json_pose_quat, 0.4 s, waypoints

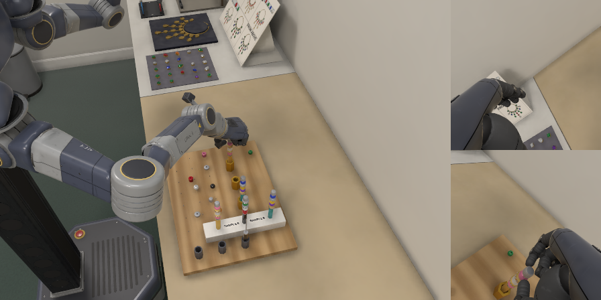R 570 -61 146, -3 15 -99, 94 34 2, 10, tips 17 29 106, 18 65 108, 6 43 74, -10 40 66, -21 39 59. L 505 339 417, 0 0 -100, -100 0 0, 96, tips 15 12 123, 21 -106 124, 4 -106 125, -13 -107 122, -28 -104 102. Base. Camera 390 -814 974, 15 65 -74, 97 -23 -1
{"right": {"position": [0.570, -0.061, 0.146], "rotation": [0.055, -0.571, -0.818, -0.053], "gripper": 0.010, "thumb": [0.017, 0.029, 0.106], "index": [0.018, 0.065, 0.108], "middle": [0.006, 0.043, 0.074], "ring": [-0.010, 0.040, 0.066], "little": [-0.021, 0.039, 0.059]}, "left": {"position": [0.505, 0.339, 0.417], "rotation": [0.001, 0.707, -0.707, -0.001], "gripper": 0.096, "thumb": [0.015, 0.012, 0.123], "index": [0.021, -0.106, 0.124], "middle": [0.004, -0.106, 0.125], "ring": [-0.013, -0.107, 0.122], "little": [-0.028, -0.104, 0.102]}, "base": [0.000, 0.000, 0.000]}

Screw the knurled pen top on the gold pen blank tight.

{"right": {"position": [0.574, -0.061, 0.148], "rotation": [0.064, -0.379, -0.922, -0.045]}, "left": {"position": [0.505, 0.338, 0.417]}}
